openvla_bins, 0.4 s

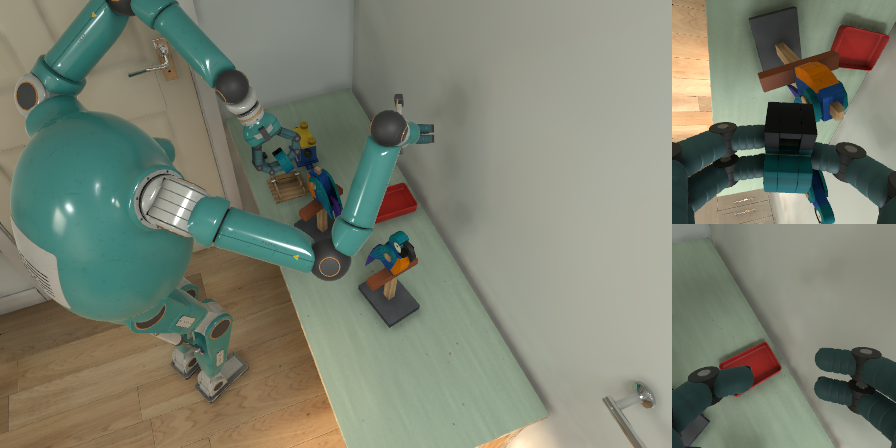R 168 -208 1250, 27 -9 96, 96 -2 -28, 41, tips 0 -29 129, 12 29 130, -12 29 131. L -124 -145 1276, 43 65 63, 82 -58 4, 20, tips 0 21 129, 12 -16 130, -12 -16 130. Base. Camera 1249, -1 -60 -80

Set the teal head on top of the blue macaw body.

128 128 128 128 128 128 83 128 128 128 128 128 128 128 128 128 177 113 130 86 89 113 11 128 128 128 128 128 128 128 128 128 128 128 128
